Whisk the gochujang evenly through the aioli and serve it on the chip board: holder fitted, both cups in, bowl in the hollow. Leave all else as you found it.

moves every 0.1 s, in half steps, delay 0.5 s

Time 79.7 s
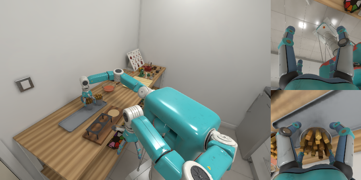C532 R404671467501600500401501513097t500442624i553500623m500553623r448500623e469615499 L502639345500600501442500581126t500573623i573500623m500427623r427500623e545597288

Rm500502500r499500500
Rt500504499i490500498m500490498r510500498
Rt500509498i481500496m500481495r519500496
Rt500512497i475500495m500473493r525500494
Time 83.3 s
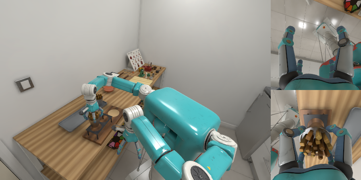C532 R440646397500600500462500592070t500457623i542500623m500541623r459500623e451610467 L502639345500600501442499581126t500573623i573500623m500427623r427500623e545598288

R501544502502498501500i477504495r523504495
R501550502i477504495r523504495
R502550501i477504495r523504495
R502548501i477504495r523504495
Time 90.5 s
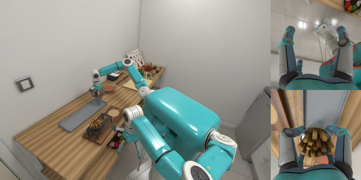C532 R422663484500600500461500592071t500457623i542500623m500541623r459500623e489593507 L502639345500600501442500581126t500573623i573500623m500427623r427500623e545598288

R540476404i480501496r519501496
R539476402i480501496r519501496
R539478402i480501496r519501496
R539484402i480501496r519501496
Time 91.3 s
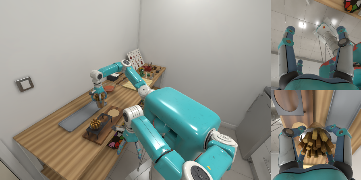C532 R437647447500600501461500592071t500457623i542500623m500541623r459500623e482596505 L502639345500600501442500581126t500573623i573500623m500427623r427500623e545597288

R519500459i480501496r519501496e474510468
R509498481i480501496r519501496
R503496495i480501496r519501496
Ri480501496r519501496
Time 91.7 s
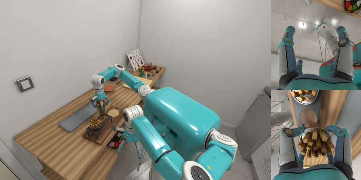C532 R445646426500600500461500592071t500457623i542500623m500541623r459500623e469603495 L502639345500600501442500581126t500573623i573500623m500427623r427500623e545597288

R502496501i480501496r519501496
Ri480501496r519501496
Ri480501496r519501496
Ri480501496r519501496
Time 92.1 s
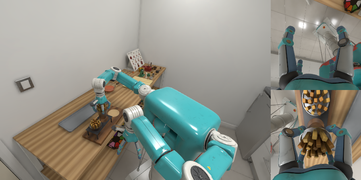C532 R449647418500600500461500592071t500457623i542500623m500541623r459500623e462606488 L502639345500600501442500581126t500573623i573500623m500427623r427500623e545597288

Ri480501496r519501496
R502500501i480502496r519502496
R502516501501500502500i480502496r519502496
R502536501i480502496r519502496
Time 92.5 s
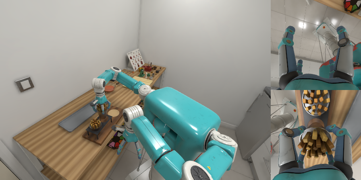C532 R449647418501600500461500592071t500457623i542500623m500541623r459500623e462606488 L502639345500600501442500581126t500573623i573500623m500427623r427500623e545597288

R503548503i480502496r519502496
R503550503i480502496r519502496
R502548501i480502496r519502496
R502546499i480502496r519502496
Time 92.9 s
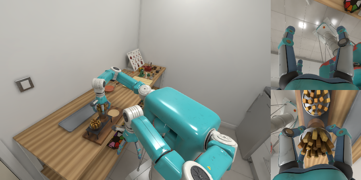C532 R449647418500600500461500592071t500457623i542500623m500541623r459500623e462606488 L502639345500600501442500581126t500573623i573500623m500427623r427500623e545597288

R500542500i480502496r519502496
R501532502i480502496r519502496
R502516501499500502500i480502496r519502496
R502502501i480502496r519502496
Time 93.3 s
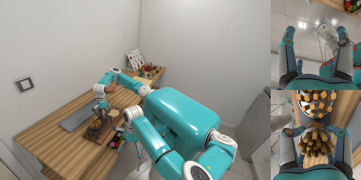C532 R449657418500600500461500592071t500457623i542500623m500541623r459500623e462609489 L502639345500600501442500581126t500573623i573500623m500427623r427500623e545597288

Ri480502496r519502496
Ri480502496r519502496
Rt500505500i485502498m500487498r514502498
Rt500502500i495501500m500495500r505501500
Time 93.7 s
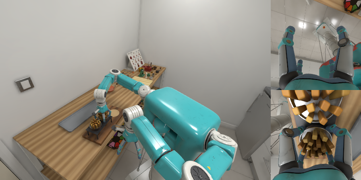C532 R449667418500600500461500592070t500457623i542500623m500541623r459500623e462612489 L502639345500600501442500581126t500573623i573500623m500427623r427500623e545597288

R502494499t500499500i501500500m500501500r499500500
R502476501t500498500i502500500m500502500r498500500
R501454502t500497500i503500500m500503500r497500500
R501426502500502500500t500496500i504500500m500504500r496500500
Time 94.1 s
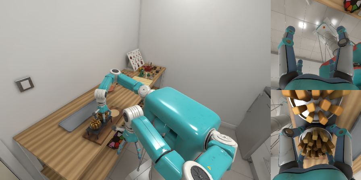C532 R449667418499600500461500592070t500457623i542500623m500541623r459500623e462612490 L502639345500600501442500581126t500573623i573500623m500427623r427500623e545597288

R500410506500504500500t500488500i512500500m500513500r487500500
R493426533500520500500t500482500i519500500m500520500r480500500
R482454566499540498500t500478500i524500500m500525500r475500500
R474482594499556498500t500476496i526500495m500527495r473500495
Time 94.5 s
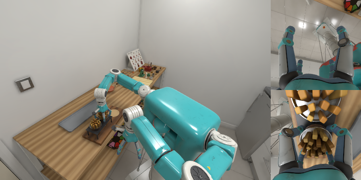C532 R449664418499600500461500592075t500455623i545500623m500543623r456500623e462611490 L502639345500600501442500581126t500573623i573500623m500427623r427500623e545597288

R469498610500566500500t500474489i527500488m500527488r473500488
R467502617501570502500t500475484i526500485m500526485r474500485
R467504617501572502500t500483488
R467504617500572500500t500491492e565468528
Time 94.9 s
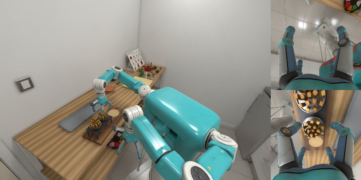C532 R447648423499600500472500596104t500441623i559500624m500558624r442500624e464606491 L502639345500600501442499581126t500573623i573500623m500427623r427500623e545597288

R465504619500572500500
R467504619500572500500i501500499
R471504618502574499500
R477504618502576499500
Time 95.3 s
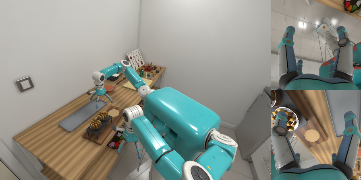C532 R440648447499600500521501598126t500410612i590500613m500590613r410500613e481596504 L502639345500600501442500581126t500573623i573500623m500427623r427500623e545597288

R484504618502578499500
R491504616502578501500
R499504613502578501500
R504504610501580502500
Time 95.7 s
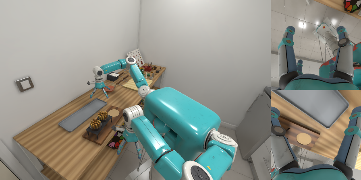C532 R433649469500600499565501576126t500405607i596500608m500596608r404500608e494590509 L502639345500600501442500581126t500573623i573500623m500427623r427500623e545597288

R509504606500580500500
R515504604502580499500e503504503
R517504604502578499500
R517504604501580502500
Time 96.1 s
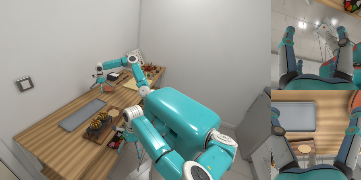C532 R428651498500600500598500519126t500405607i596500608m500596608r404500608e499587509 L502639345500600501442499581126t500573623i573500623m500427623r427500623e545597288

R516504602502578501500
R515502590502570499500
R513502578502560499500
R509502556500544500500
